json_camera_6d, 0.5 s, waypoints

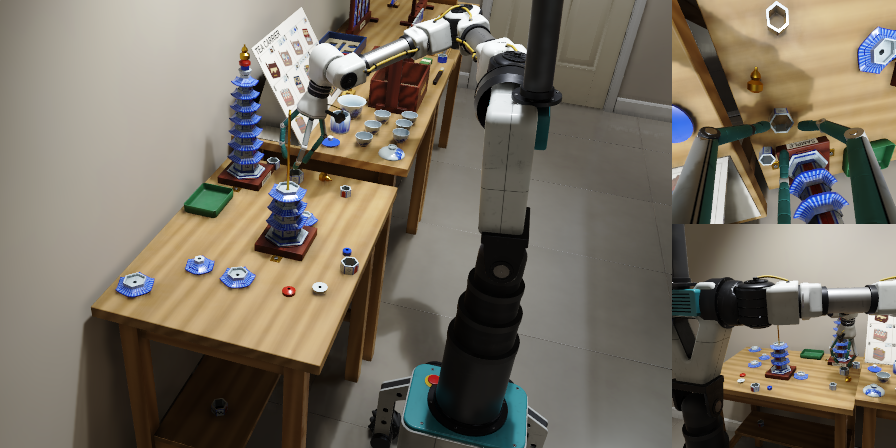R -110 -176 1897, -31 80 52, -80 8 -60, 48, tips 0 -30 200, 26 15 199, -26 15 199. Base. Camera 979, 6 -83 -55
{"arm": {"position": [-0.110, -0.176, 1.897], "rotation": [0.522, 0.596, -0.610, -0.796, 0.082, -0.600], "gripper": 0.048, "thumb": [0.000, -0.030, 0.200], "index": [0.026, 0.015, 0.199], "middle": [-0.026, 0.015, 0.199]}, "base": [0.000, 0.000, 0.000]}

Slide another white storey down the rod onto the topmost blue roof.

{"arm": {"position": [-0.113, -0.142, 1.920], "rotation": [0.515, 0.598, -0.615, -0.800, 0.078, -0.594], "gripper": 0.048, "thumb": [0.000, -0.031, 0.200], "index": [0.026, 0.016, 0.200], "middle": [-0.026, 0.015, 0.199]}, "base": [0.000, 0.000, 0.000]}
